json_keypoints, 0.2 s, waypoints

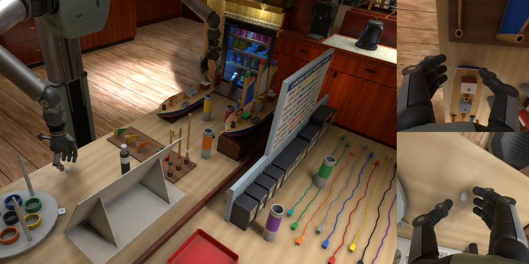R 414 -455 868, -2 0 -100, -38 92 1, 40, tips 0 -29 145, 23 27 147, 0 28 146, -23 27 146. L 536 538 974, -1 5 -100, 99 -12 -1, 63, tips 0 41 145, 23 -40 146, 0 -40 147, -23 -39 146. Base. Camera 1316 -1016 1726, -39 72 -57, 85 51 7
{"right": {"points": [416.4, -455.7, 988.2, 425.9, -483.1, 868.0, 403.1, -427.9, 868.5], "thumb": [0.0, -29.3, 144.6], "index": [23.0, 27.5, 146.6], "middle": [0.0, 28.1, 146.4], "ring": [-23.0, 27.5, 146.4]}, "left": {"points": [537.0, 531.8, 1094.3, 577.3, 532.9, 973.8, 494.7, 543.3, 975.0], "thumb": [0.0, 41.4, 144.8], "index": [23.0, -39.8, 146.4], "middle": [0.0, -39.6, 146.6], "ring": [-23.0, -39.3, 146.3]}, "base": [0.0, 0.0, 0.000]}

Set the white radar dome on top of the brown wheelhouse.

{"right": {"points": [415.5, -454.4, 971.6, 426.4, -482.4, 851.6, 403.4, -426.8, 851.6], "thumb": [0.0, -29.0, 144.4], "index": [23.0, 27.8, 146.7], "middle": [0.0, 27.6, 146.0], "ring": [-23.0, 27.8, 146.5]}, "left": {"points": [536.8, 531.9, 1094.4, 577.3, 532.9, 974.0, 494.4, 543.4, 975.2], "thumb": [0.0, 41.9, 144.8], "index": [23.0, -39.7, 146.4], "middle": [0.0, -40.0, 146.6], "ring": [-23.0, -39.6, 146.3]}}
